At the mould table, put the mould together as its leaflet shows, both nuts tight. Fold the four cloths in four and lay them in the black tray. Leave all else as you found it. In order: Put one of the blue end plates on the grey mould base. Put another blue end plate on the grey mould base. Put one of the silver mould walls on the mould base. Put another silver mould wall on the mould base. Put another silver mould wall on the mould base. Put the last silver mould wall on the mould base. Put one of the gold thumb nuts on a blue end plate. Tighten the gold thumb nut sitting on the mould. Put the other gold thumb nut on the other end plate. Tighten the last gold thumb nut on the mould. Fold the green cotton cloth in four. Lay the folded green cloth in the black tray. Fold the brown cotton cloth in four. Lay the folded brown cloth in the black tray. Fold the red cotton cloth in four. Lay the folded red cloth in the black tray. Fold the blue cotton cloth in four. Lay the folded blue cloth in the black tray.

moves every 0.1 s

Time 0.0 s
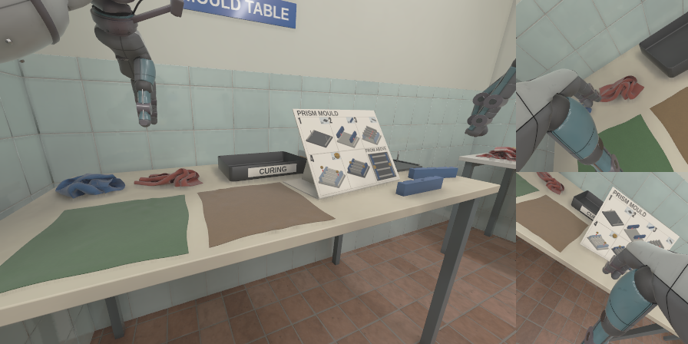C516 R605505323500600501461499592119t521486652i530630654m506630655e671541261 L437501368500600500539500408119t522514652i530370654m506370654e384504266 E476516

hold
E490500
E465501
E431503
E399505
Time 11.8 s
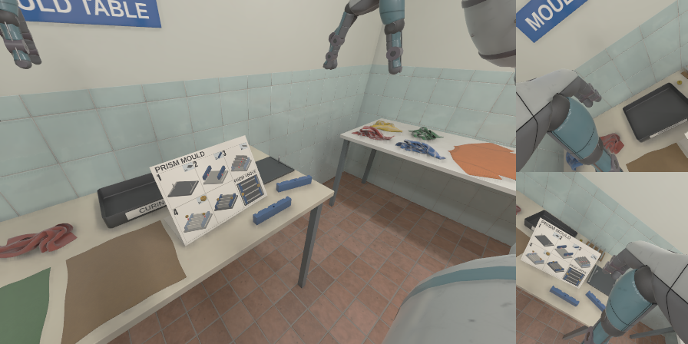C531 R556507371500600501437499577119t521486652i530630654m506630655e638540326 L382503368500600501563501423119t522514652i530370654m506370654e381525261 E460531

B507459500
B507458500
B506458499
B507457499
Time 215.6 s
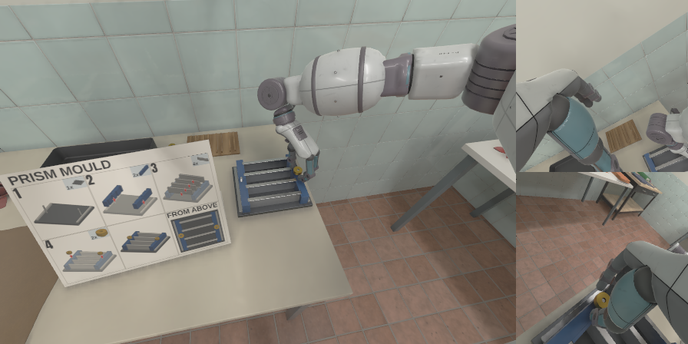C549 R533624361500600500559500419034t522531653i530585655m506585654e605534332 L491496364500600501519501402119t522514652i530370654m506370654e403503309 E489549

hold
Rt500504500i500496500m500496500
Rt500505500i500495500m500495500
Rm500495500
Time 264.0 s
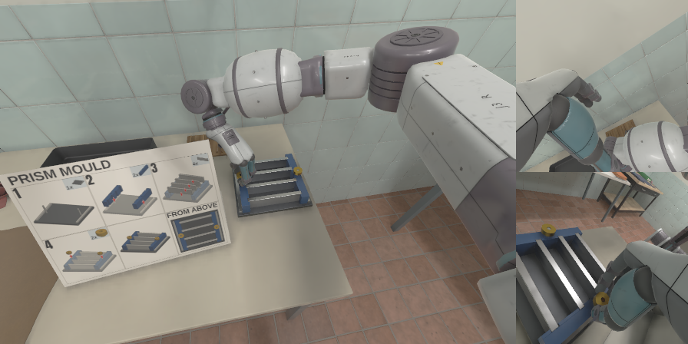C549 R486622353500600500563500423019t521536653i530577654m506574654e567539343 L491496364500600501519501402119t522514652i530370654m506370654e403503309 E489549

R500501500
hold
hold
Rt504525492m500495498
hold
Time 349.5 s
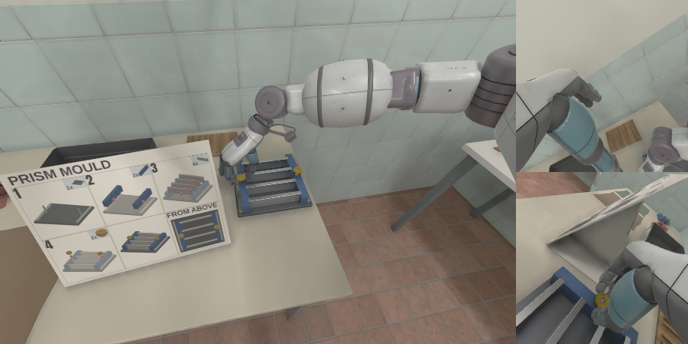C549 R485625353500600500408500460025t520533653i530581654m505576654e610540330 L491496364500600501519501402119t522514652i530370654m506370654e403503309 E489549

R500500499t502497499i500501500
Rt501499500m500501500
Rt500501500i500499500m500504500
Ri500501500
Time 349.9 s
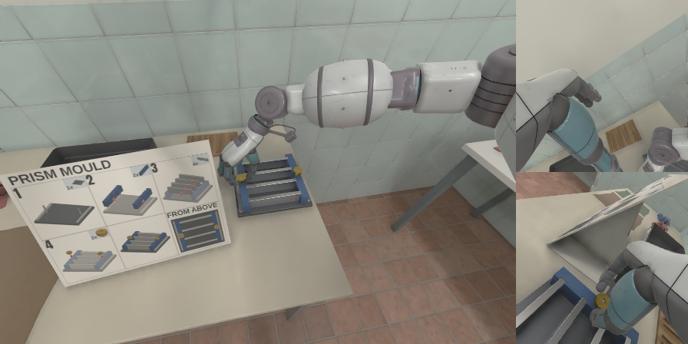C549 R485625352500600500408500460030t521530653i530582654m505580654e610540330 L491496364500600501519501402119t522514652i530370654m506370654e403503309 E489549

Rt500502500m501503500
hold
hold
Rt500503500i500497500m500497500
Rt500505500i500496500m500496500
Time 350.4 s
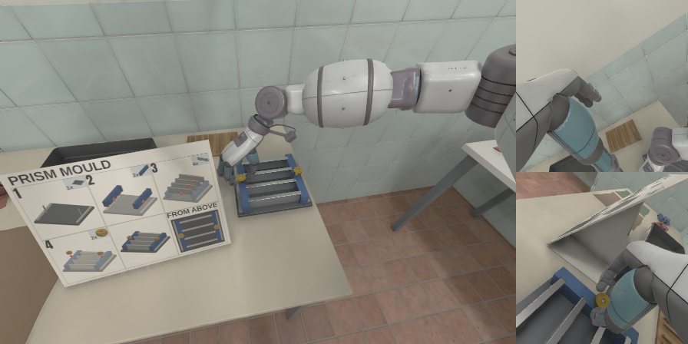C549 R485625352500600500408500460029t521532653i530582654m506581654e610540330 L491496364500600501519501402119t522514652i530370654m506370654e403503309 E489549

Rt500500501i500496500
Rt500499500i500496500m500496500
Ri500496501m500496501
Ri500496500m500496500
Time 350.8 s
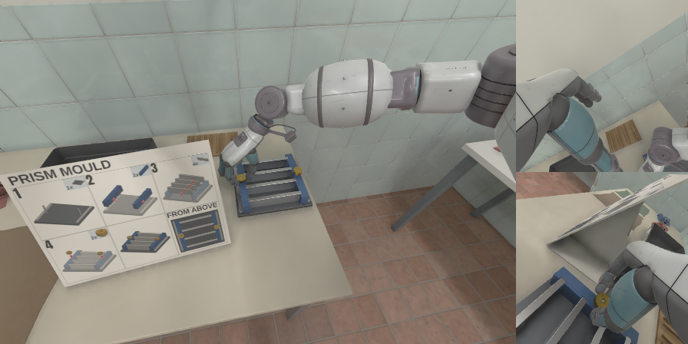C549 R485625352500600500408500460025t521532653i530577655m506576655e610540330 L491496364500600501519501402119t522514652i530370654m506370654e403503309 E489549

Rm500495500
Ri500500499m500495500
Rt500503500i500498500m500501500
Rt501513498i500492498m500498499
Rt502520495i500486496m500495497
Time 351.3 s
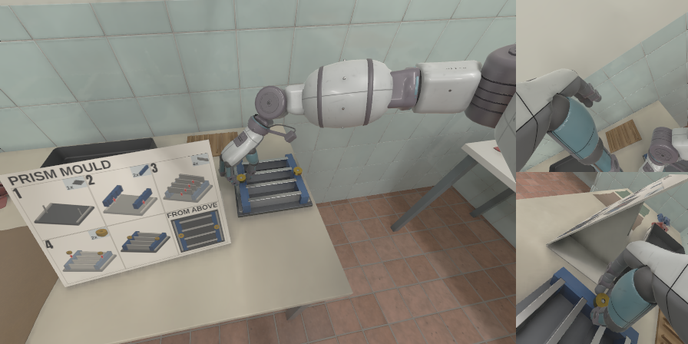C549 R485625352500600500408500460021t521533653i530576655m506575655e610540330 L491496364500600501519501402119t522514652i530370654m506370654e403503309 E489549

Rt502520495
Rt502520495i499485495m500492497
Rt502520495
Ri499485495
Rt502521494i499485495m501493497
Rt502522494i499484495
R500500500500501500500t502523494
R500500500500503500500t502523493i500483494
R500500500500505500500t502524493m501492497
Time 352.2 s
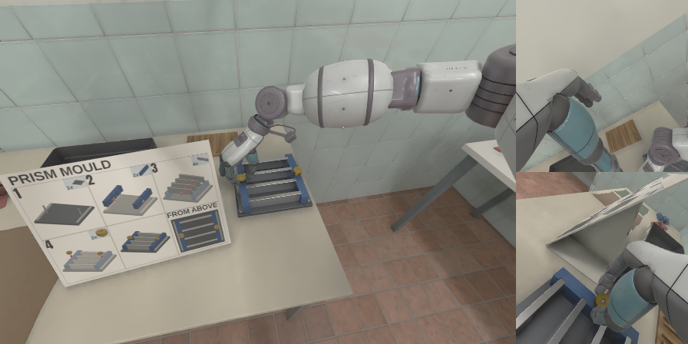C549 R485625352500600500408500462020t521534653i530575655m506573654e610540330 L491496364500600501519501402119t522514652i530370654m506370654e403503309 E489549

R500500500500506500500t503525493e504494498
R500500500500507500500
R500500500500509500500t504526492i498483494m500491496
R500500500500511500500
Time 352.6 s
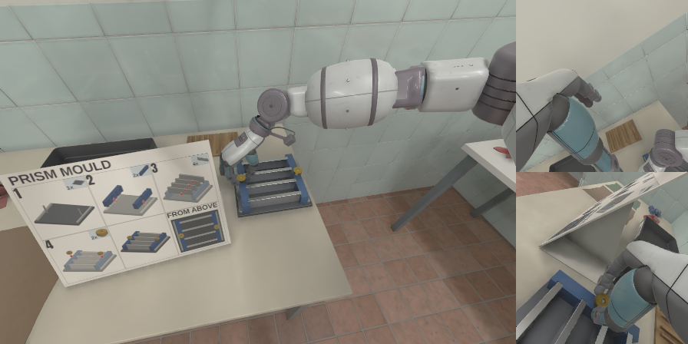C549 R485625352500600500404500471020t520534653i531574655m506574655e612538329 L491496364500600501519501402119t522514652i530370654m506370654e403503309 E489549

R500500500500512500500t505527492
R500500501501513500500t506528491i499483493m501490495e505488497
R500500501501512500500m501489495
R500500501500511500500
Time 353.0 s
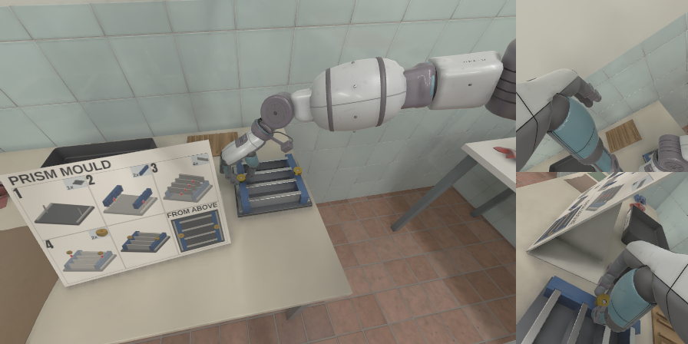C549 R485625352500600500401500487018t520535653i530572654m506575655e613534328 L491496364500600501519501402119t522514652i530370654m506370654e403503309 E489549

R500500502500509500500
R500500502500508500500e501490499
R501500502500507500500
R501500502500506500500
